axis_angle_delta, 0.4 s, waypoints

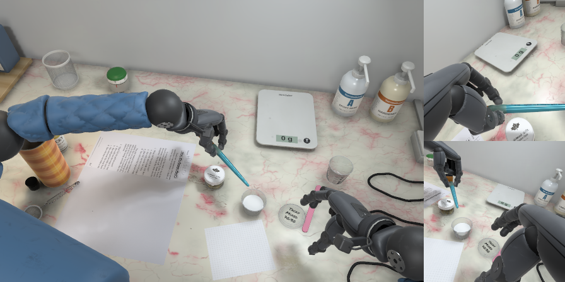R 462 -380 128, 0 40 -92, 100 7 3, 81, tips 16 -2 124, 28 96 125, 6 96 124, -13 40 66. L 637 -158 103, -13 -20 -97, -94 34 6, 1, tips 17 -34 123, 25 -59 125, 6 -45 63, -13 -42 57. Camera 144 -231 759, 61 10 -78, 17 -99 0

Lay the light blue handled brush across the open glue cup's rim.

right position: 0.0 0.0 0.0; gripper: 8.2; thumb: 0.0 0.0 0.0; index: 0.0 0.0 0.0; middle: 0.0 0.0 0.0; ring: 0.0 0.1 -0.1
left position: -6.8 -7.8 -0.4; rotation: 0.00 0.01 -1.00 19.4; gripper: 0.0; thumb: 0.2 -0.9 -0.3; index: -0.1 0.9 -0.4; middle: 0.0 0.0 0.0; ring: 0.0 0.1 0.1
